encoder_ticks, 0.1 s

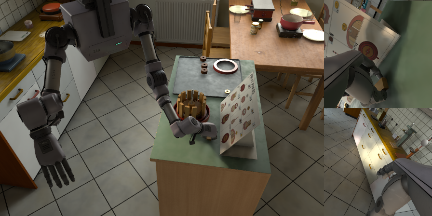R joints 41 28 99 29 -102 4, 592 -425 1182, 0 0 -100, 100 0 0, 96, tips 15 -12 123, 26 105 124, 5 106 125, -16 106 122, -40 102 103. L joints 32 -8 34 -59 -74 69, 553 315 817, -32 34 -88, -62 -78 -8, 14, tips 15 -26 125, 22 -65 126, 5 -44 74, -11 -40 66, -27 -37 60. Torso joints 784. Base. Camera 1226 -415 1929, -62 39 -67, 56 83 -3
2515,2371,3177,2378,886,2098,96,15,-12,123,26,105,124,5,106,125,-16,106,122,-40,102,103,2413,1958,2437,1381,1211,2833,14,15,-26,125,22,-65,126,5,-44,74,-11,-40,66,-27,-37,60,784,0,0,2048

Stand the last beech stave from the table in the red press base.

2515,2372,3176,2378,886,2098,96,15,-12,123,26,105,124,5,106,125,-16,106,122,-40,102,103,2417,1959,2420,1377,1219,2843,7,15,-29,124,21,-61,126,5,-44,73,-11,-40,66,-27,-37,59,784,0,0,2048
